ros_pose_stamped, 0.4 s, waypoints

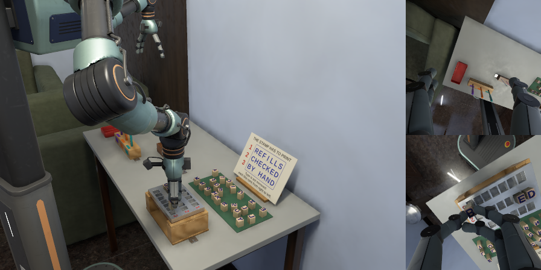R 149 -366 129, -1 1 -100, 74 68 0, 0, tips 0 -18 145, 12 9 144, -12 -12 128. L 656 237 375, 0 0 -100, 0 -100 0, 126, tips 0 75 145, 12 -74 147, -12 -74 147. Base. Camera -433 -934 733, 70 56 -44, 62 -78 -1
right_pose: {position: {x: 0.1486, y: -0.3658, z: 0.1290}, orientation: {x: -0.403, y: -0.915, z: -0.004, w: 0.008}}
right_gripper: {position: 0.0000}
right_thumb: {thumb_x: 0.0000, thumb_y: -0.0181, thumb_z: 0.1451}
right_index: {index_x: 0.0115, index_y: 0.0086, index_z: 0.1439}
right_middle: {middle_x: -0.0115, middle_y: -0.0118, middle_z: 0.1281}
left_pose: {position: {x: 0.6564, y: 0.2366, z: 0.3750}, orientation: {x: -1.000, y: 0.000, z: 0.001, w: 0.001}}
left_gripper: {position: 0.1261}
left_thumb: {thumb_x: 0.0000, thumb_y: 0.0751, thumb_z: 0.1454}
left_index: {index_x: 0.0115, index_y: -0.0741, index_z: 0.1465}
left_middle: {middle_x: -0.0115, middle_y: -0.0741, middle_z: 0.1465}
base: {forward: 0.0000, left: 0.0000, turn_left: 0.000}

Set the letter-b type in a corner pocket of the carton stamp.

right_pose: {position: {x: 0.1492, y: -0.3663, z: 0.1150}, orientation: {x: -0.404, y: -0.915, z: -0.005, w: 0.008}}
right_gripper: {position: 0.0003}
right_thumb: {thumb_x: 0.0000, thumb_y: -0.0123, thumb_z: 0.1432}
right_index: {index_x: 0.0115, index_y: 0.0033, index_z: 0.1418}
right_middle: {middle_x: -0.0115, middle_y: -0.0116, middle_z: 0.1289}
left_pose: {position: {x: 0.6561, y: 0.2378, z: 0.3749}, orientation: {x: -1.000, y: 0.000, z: 0.001, w: 0.001}}
base: {forward: -0.0003, left: 0.0004, turn_left: 0.000}
